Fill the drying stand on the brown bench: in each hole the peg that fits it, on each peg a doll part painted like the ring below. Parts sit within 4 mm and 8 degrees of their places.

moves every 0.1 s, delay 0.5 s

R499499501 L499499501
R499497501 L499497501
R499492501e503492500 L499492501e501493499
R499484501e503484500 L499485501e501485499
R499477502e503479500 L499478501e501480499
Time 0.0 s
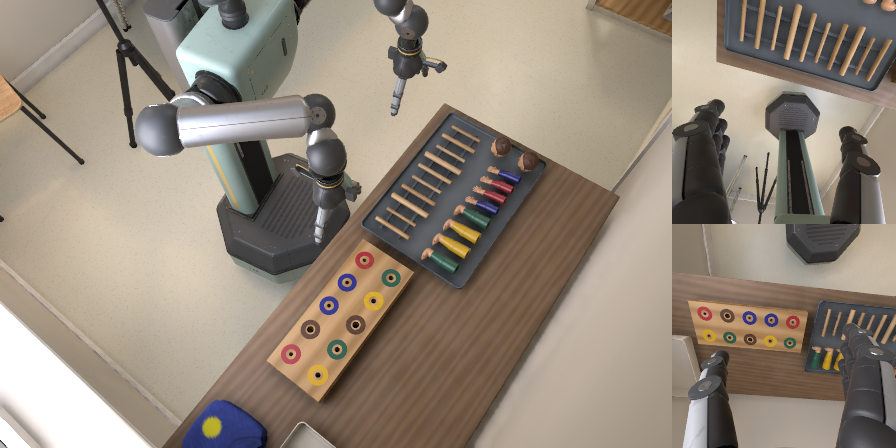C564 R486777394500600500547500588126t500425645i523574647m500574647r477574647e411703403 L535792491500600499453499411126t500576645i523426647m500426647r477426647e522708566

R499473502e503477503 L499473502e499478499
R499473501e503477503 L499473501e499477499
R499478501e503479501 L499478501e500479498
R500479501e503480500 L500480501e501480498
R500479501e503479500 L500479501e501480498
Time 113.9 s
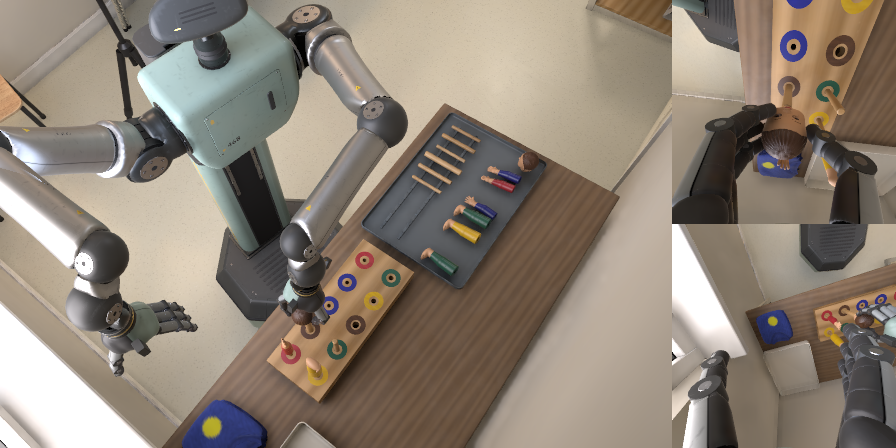C564 R402747314500600500578500563126t500425645i523574647m500574647r477574647e353671373 L465813347486599492579506439047t500534645i523482647m500469647r477474647e513721414

L500501501
L500503502
L500505502
L500505502
L500503501
L500501501
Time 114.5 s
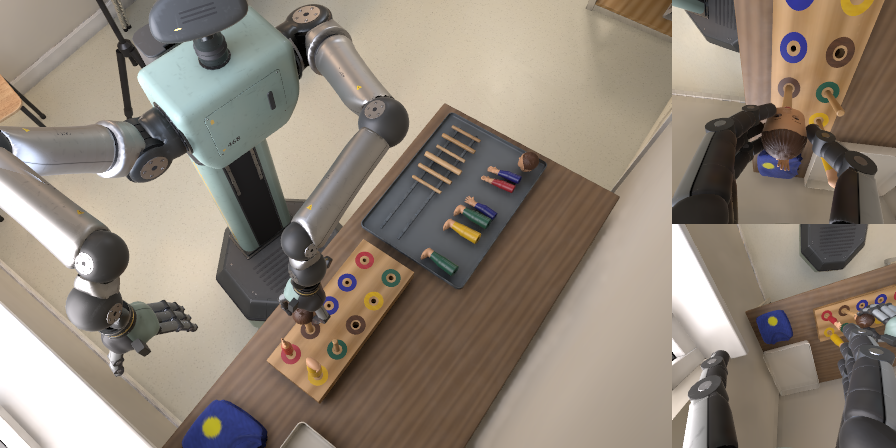C564 R402747314500600500578500563126t500425645i523574647m500574647r477574647e353671373 L466813347486599492579506439047t500534645i523482647m500469647r477474647e514722414

L500501502
L500501502
hold
L500501501
L500503502
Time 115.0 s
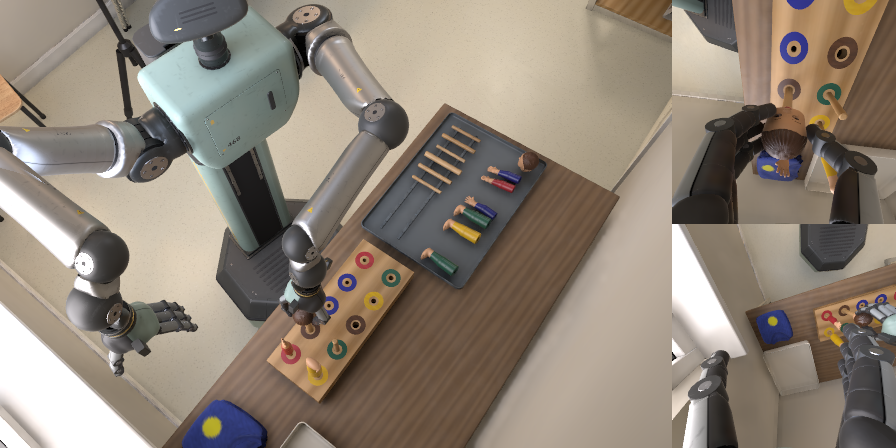C564 R402747314500600500578500563126t500425645i523574647m500574647r477574647e353671373 L466815347486599492579506440047t500534645i523482647m500469647r477474647e514723414

L500504502
L500505502
L500505502
L500504502i500508497r500510497
L500504501
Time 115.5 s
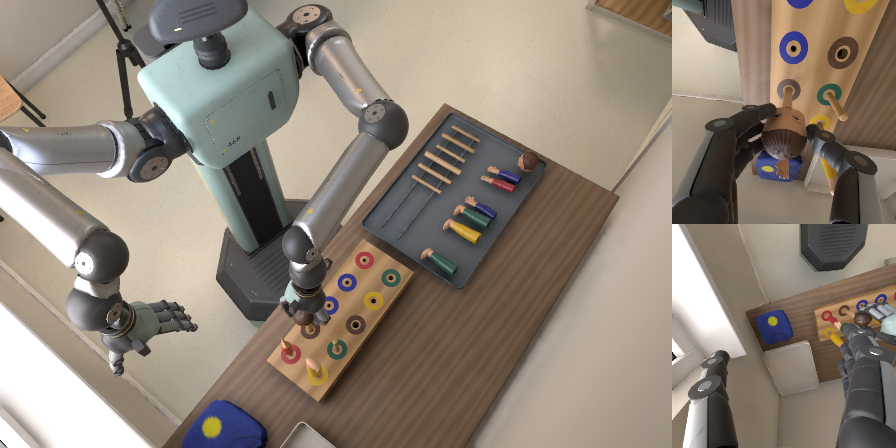C564 R402747314500600500578500563126t500425645i523574647m500574647r477574647e353671373 L466817347486599492579506439047t500534645i523482647m500469647r477474647e514724414

L500505501
L500505502
L500505502
L500504502
L500502502
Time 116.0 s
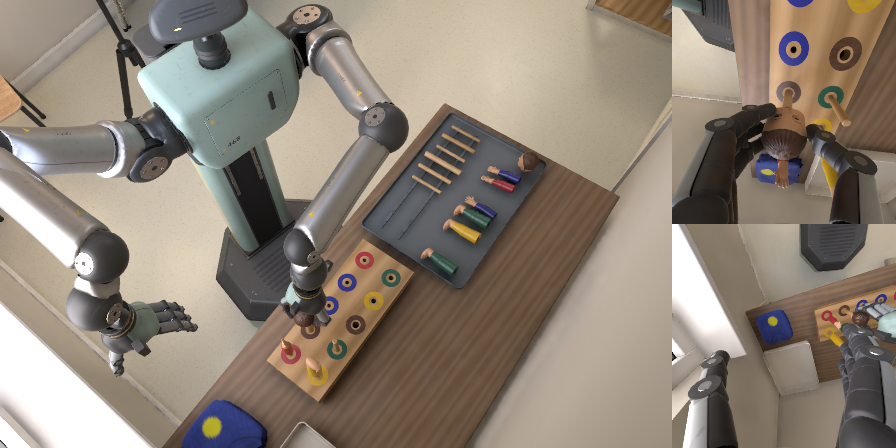C564 R402747314500600500578500563126t500425645i523574647m500574647r477574647e353671373 L466820348486599492579506439047t500534645i523483647m500469647r477475647e514726414

L500501502
hold
hold
L500499501
hold
